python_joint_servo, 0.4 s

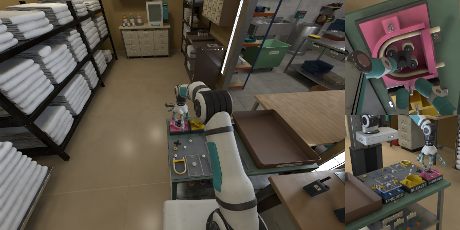R joints -10 48 74 0 58 76, 707 116 966, 1 0 -100, 42 -91 1, 33, tips 0 -25 146, 108 -35 134, 15 20 146, -14 19 146, -105 -34 135. Torso joints 723. Base. Camera 26 187 1673, 72 -2 -70, -2 -100 0
arm.servo_j([-0.177, 0.835, 1.288, -0.005, 1.006, 1.322])
arm.gripper.move(0.033)
arm.move_thumb(0.000, -0.025, 0.146)
arm.move_index(0.108, -0.035, 0.134)
arm.move_middle(0.015, 0.020, 0.146)
arm.move_ring(-0.014, 0.019, 0.146)
arm.move_little(-0.105, -0.034, 0.135)
torso.move(0.723)
base.move(0.000, 0.000, 0.000)

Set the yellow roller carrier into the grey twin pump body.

arm.servo_j([-0.060, 0.732, 1.458, 0.007, 0.924, 1.158])
arm.gripper.move(0.036)
arm.move_thumb(0.000, -0.026, 0.146)
arm.move_index(0.113, -0.036, 0.130)
arm.move_middle(0.016, 0.021, 0.146)
arm.move_ring(-0.015, 0.021, 0.146)
arm.move_little(-0.113, -0.036, 0.129)
